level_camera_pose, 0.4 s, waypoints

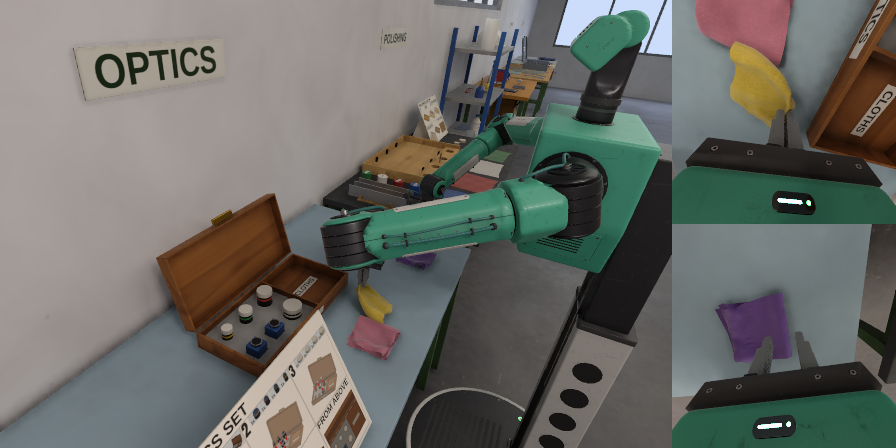R 374 762 1319, -3 100 -3, 46 4 89, 34. L 126 746 997, 1 100 0, -94 0 33, 2. Base. Camera 829, 3 48 88, 100 -6 0
R593691580497600497546504589034 L532686499501600500406500533002 B500500500

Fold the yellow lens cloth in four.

L530687500500600500406500533005
